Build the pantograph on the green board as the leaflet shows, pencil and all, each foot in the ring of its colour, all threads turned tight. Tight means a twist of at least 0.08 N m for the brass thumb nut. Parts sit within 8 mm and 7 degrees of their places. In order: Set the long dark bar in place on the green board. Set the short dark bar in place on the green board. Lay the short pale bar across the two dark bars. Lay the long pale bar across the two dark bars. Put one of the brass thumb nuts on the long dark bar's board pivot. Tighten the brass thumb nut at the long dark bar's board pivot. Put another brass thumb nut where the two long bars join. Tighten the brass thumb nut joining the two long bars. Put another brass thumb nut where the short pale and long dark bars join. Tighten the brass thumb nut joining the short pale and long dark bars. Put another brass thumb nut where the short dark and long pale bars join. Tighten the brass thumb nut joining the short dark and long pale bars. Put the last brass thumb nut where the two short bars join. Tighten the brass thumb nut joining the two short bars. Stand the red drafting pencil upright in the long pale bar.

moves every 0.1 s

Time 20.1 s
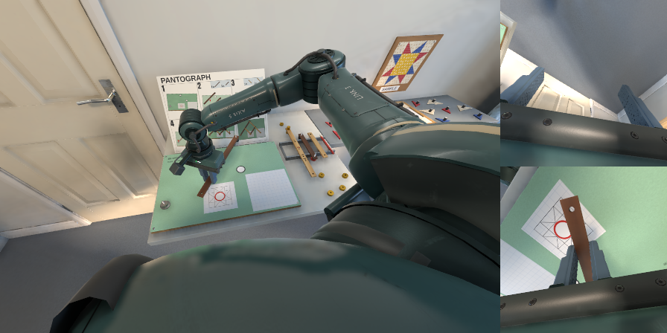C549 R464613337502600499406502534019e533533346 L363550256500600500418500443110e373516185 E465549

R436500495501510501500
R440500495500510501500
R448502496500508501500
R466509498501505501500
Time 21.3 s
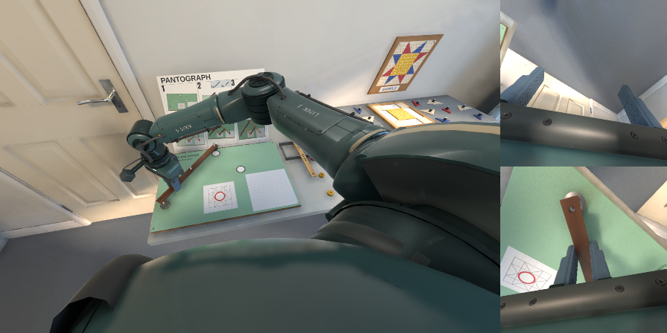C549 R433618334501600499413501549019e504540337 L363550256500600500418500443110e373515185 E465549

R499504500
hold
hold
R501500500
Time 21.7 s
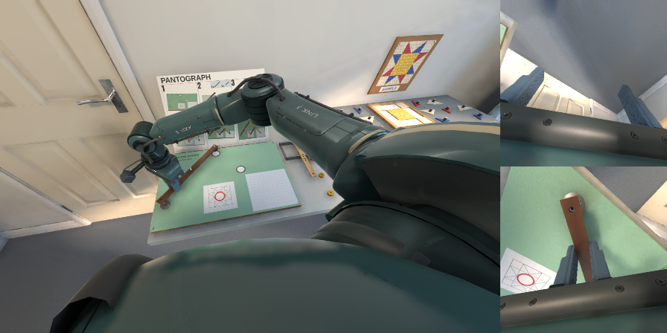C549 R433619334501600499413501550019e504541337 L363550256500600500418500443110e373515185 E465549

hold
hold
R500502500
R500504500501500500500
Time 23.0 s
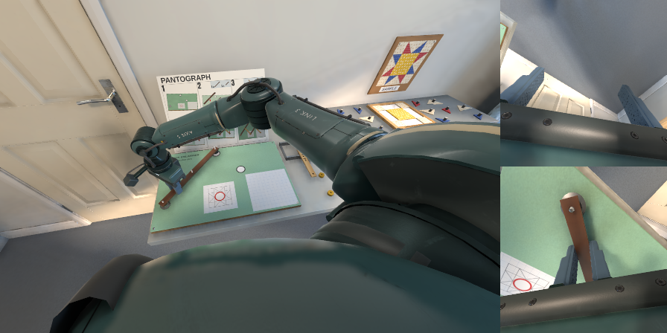C549 R433623334501600500413501550019e503543336 L363550256500600500418500443110e373515185 E465549

R500503500
hold
hold
R500500500500500500517
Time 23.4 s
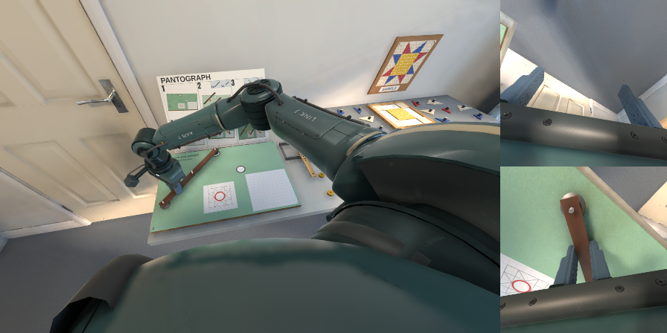C549 R433624334501600500413501550019e503543336 L363550256500600500418500443110e373515185 E465549

hold
hold
hold
hold
hold
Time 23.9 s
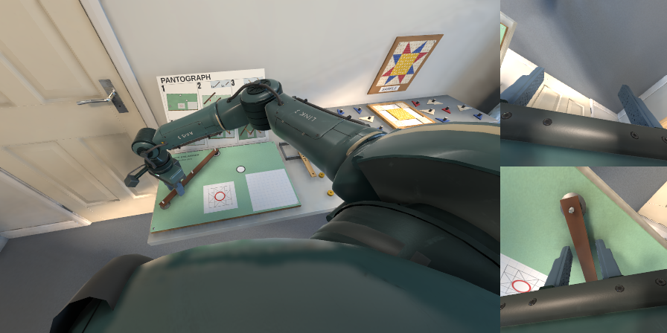C549 R433624334501600500413501550036e503543336 L363550256500600500418500443110e373515185 E465549

R500485500
R503471501500502500500
R519470509500510500500
R536478518500520500500
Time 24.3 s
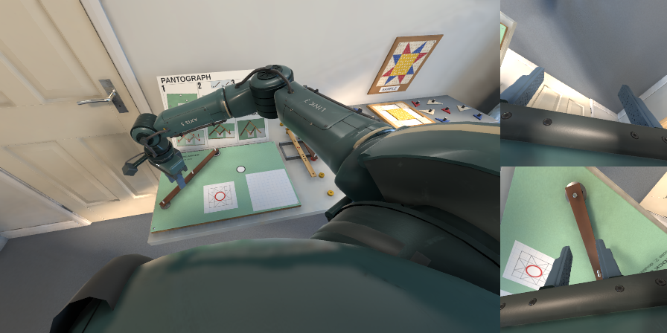C549 R439613337501600500419501558036e508538339 L363550256500600500418500443110e373515185 E465549

R550488526500528500500
R556496529500531500500e554489516
R559500529500533500500
R559500529499533500500
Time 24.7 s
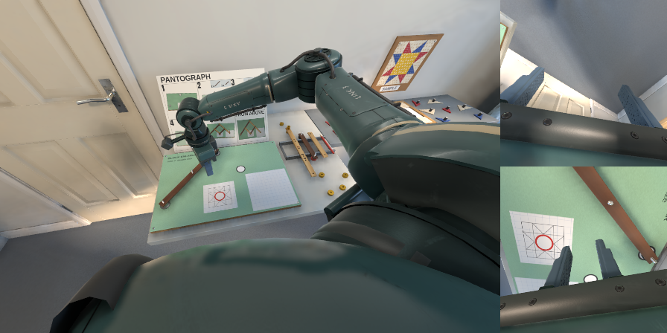C549 R463611349500600500455500589036e531533346 L363549256500600500418500443110e373515185 E465549

R559500530500533500500
R559501530500533500500
R559500529500533500500
R559500529500533499500e548496490
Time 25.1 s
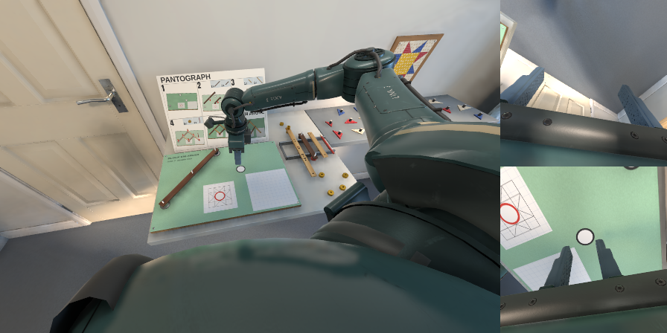C549 R489611362500600500503500600036e555533345 L363549256500600500418500443110e373515185 E465549

R559500530500533499500e543496488
R558500530500533500500e540498486
R559500530500533500500
R559500530500532500500
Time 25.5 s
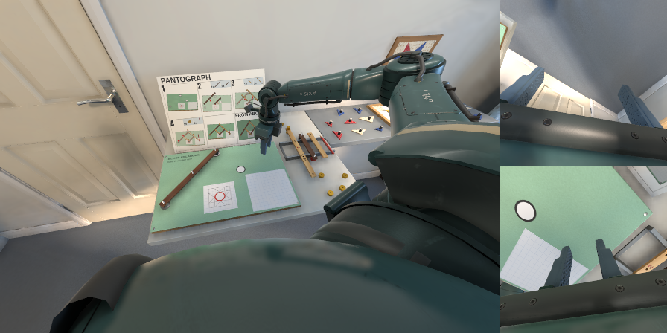C549 R515611375500600500551500586036e573532339 L363550256500600500418500443110e373516185 E465549

R559500529500532500500
R558500529500533500500
R558500530500533499500
R558500530500532499500
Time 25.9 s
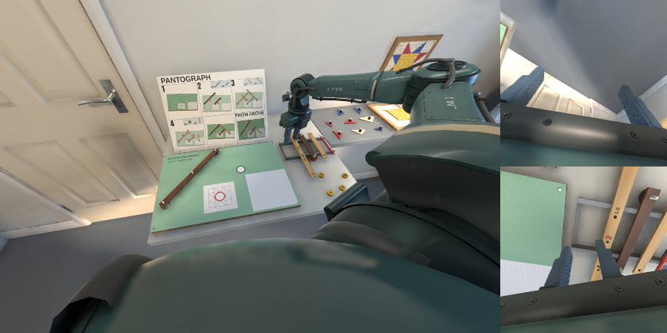C549 R541611388500600499586500551036e584534333 L363550256500600500418500443110e373516185 E465549

R555500528500530500500
R548501524500527500500
R532509516501518499500
R515517508501508499500e496501503
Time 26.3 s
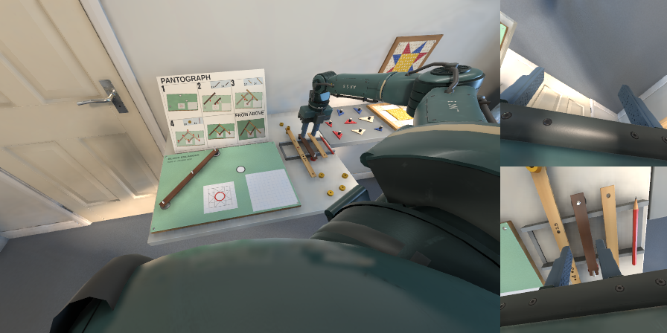C549 R559614396500600499598500519036e586535331 L363550256500600500418500443110e373516185 E465549

R504513503501503500500
hold
hold
R500500500
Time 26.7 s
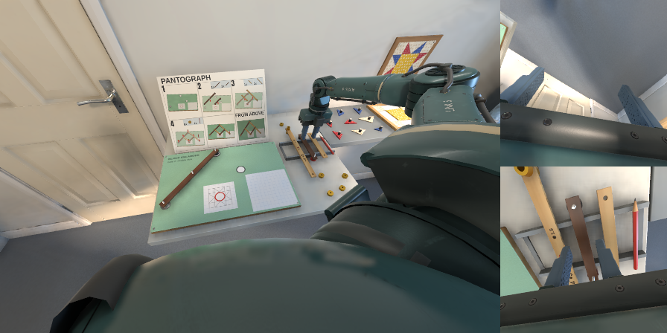C549 R559616397500600500598500517036e585535332 L363550256500600500418500443110e373516185 E465549

R500502500
R500511499499499500500
R499520499
R500523499
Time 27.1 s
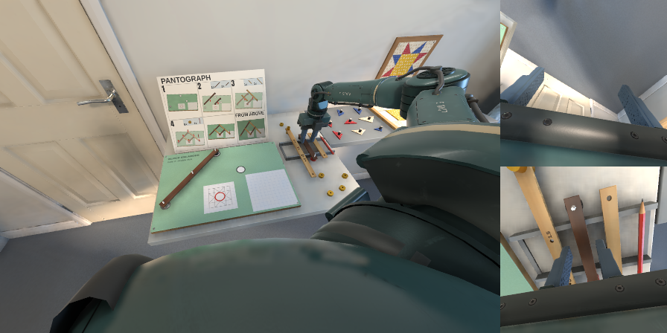C549 R559622397500600499598500518036e584537333 L363550256500600500418500443110e373516185 E465549

R500519500
R500511500
hold
hold
R500500500500500500464
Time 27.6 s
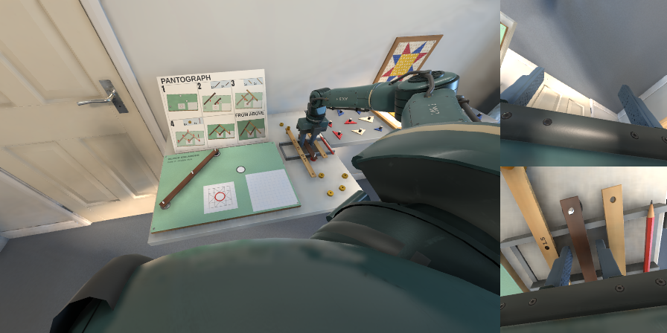C549 R559626397500600499598500518036e582538334 L363550256500600500418500443110e373516185 E465549

hold
hold
hold
hold
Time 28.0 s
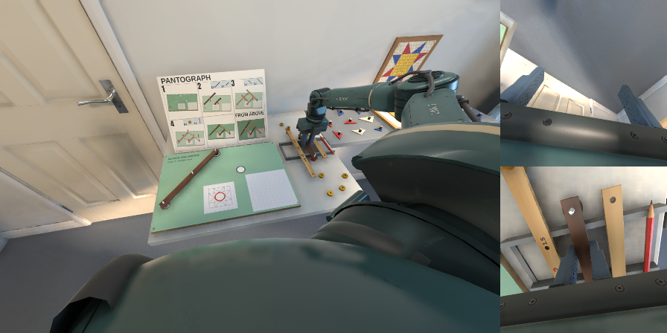C549 R559626397500600499598500518019e582538334 L363550256500600500418500443110e373516185 E465549

hold
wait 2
R500485500
R497470498500501500500
R485466491500504500500
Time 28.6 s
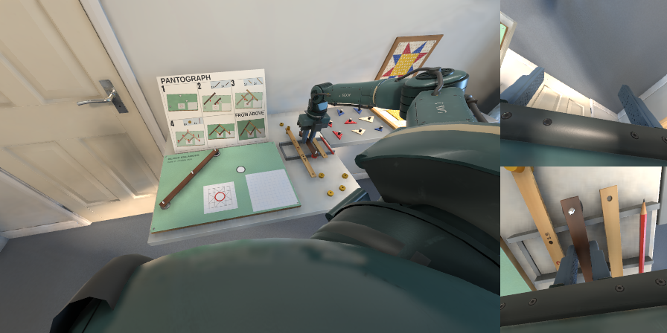C549 R559620396500600499598500518019e585536332 L363550256500600500418500443110e373516185 E465549

R470473482500508500500
R456485473500511500500
R448496467500513500500
R445500466499514500500e490496507 Le500500501
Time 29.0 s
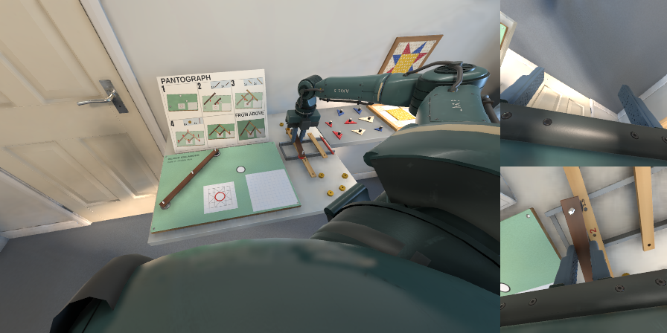C549 R541613386500600500600500503019e586534331 L363550256500600500418500443110e373516185 E465549

R444500465499515500500e484495511
R444500465500515500500e480497513
R445501465500515500500e477499514
R444501465500515500500e471499516
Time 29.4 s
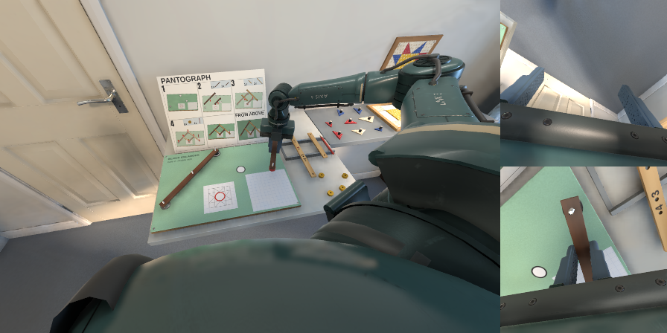C549 R517613370501600500598499481019e578533336 L363550256500600500418500443110e373515185 E465549

R444500466499515501500e467500516
R445500465499515501500e461500516
R446500466500515500500e458500515
R452502470500513500500e459502511
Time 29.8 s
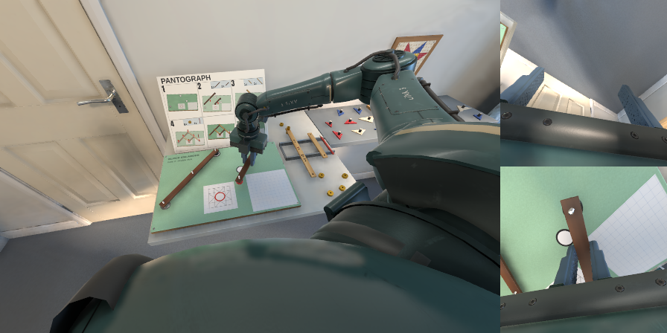C549 R493613355501600499592499460019e561533343 L363550256500600500418500443110e373516185 E465549

R461506475500510500500e465503508
R477515485500507501500e476507504
R491520495
R499515500
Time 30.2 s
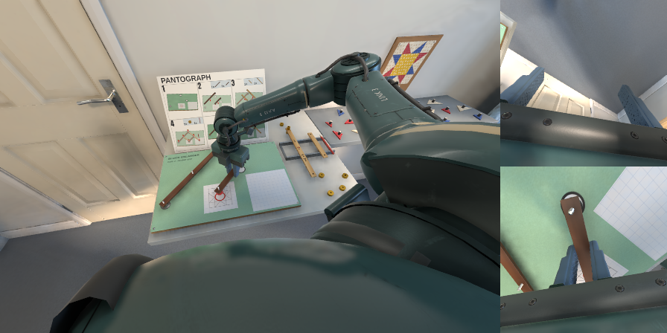C549 R481618348501600499587499450019e550535346 L363550256500600500418500443110e373515185 E465549

hold
hold
hold
hold
R499504500
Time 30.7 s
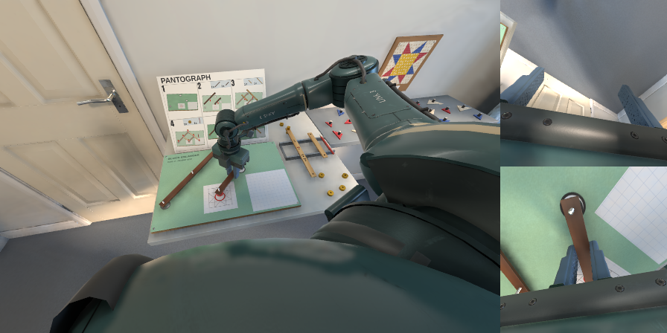C549 R481620348500600499587499450019e550536345 L363550256500600500418500443110e373515185 E465549

R497507501500499500500
R498509501
R499508500
R500505500
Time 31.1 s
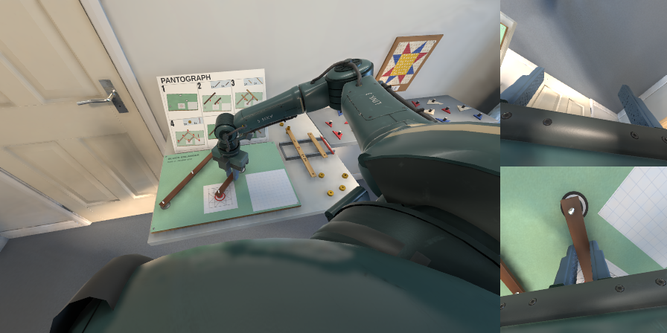C549 R481623349501600499587499451019e549537346 L363550256500600500418500443110e373515185 E465549

hold
hold
R500501500
R500503500
hold
